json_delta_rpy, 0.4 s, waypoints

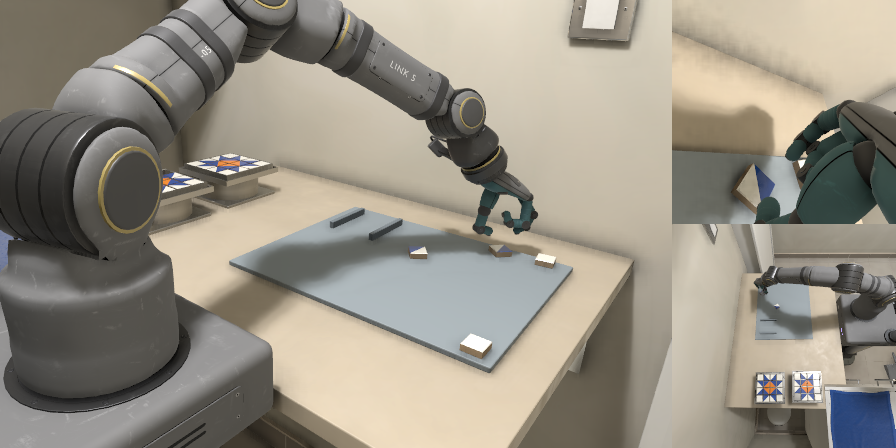R 630 -138 39, 0 0 -100, 76 -65 0, 22, tips 13 15 91, 14 63 92, 5 36 62. Base. Camera -130 -400 346, 74 57 -36, 62 -78 3

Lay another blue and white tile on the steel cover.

{"arm": {"position": {"x": 0.3, "y": -2.7, "z": -31.0}, "rotation": {"roll": -0.1, "pitch": -0.1, "yaw": -0.1}, "grip": 0.26, "index": {"index_x": -0.4, "index_y": -0.1, "index_z": -0.4}, "middle": {"middle_x": 0.0, "middle_y": -0.2, "middle_z": -0.5}}, "base": {"forward": 0.1, "left": 0.1, "turn_left": 0.0}}
